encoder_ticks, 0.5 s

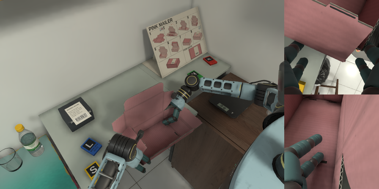R joints 24 53 -39 87 116 -64 0, 468 -178 882, 8 85 -52, 100 -5 7, 31, tips 19 -23 131, 19 24 131, -19 23 131, -19 -23 131. L joints 50 40 -67 117 61 -80 81, 411 58 902, 13 -29 -95, -97 -23 -6, 91, tips 19 54 131, 19 -53 131, -19 -52 131, -19 53 132. Torso joints 729. Base. Camera 135 288 1639, 49 -49 -72, -72 -70 -1
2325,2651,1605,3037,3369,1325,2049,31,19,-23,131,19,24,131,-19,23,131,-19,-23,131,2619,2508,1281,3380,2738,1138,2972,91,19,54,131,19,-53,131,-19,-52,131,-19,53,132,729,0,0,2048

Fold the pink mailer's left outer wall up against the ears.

2321,2642,1603,3027,3360,1335,2030,15,19,-23,131,19,16,129,-19,23,131,-19,-9,128,2627,2502,1281,3363,2746,1141,2964,90,19,52,131,19,-53,131,-19,-53,131,-19,53,131,728,0,0,2048
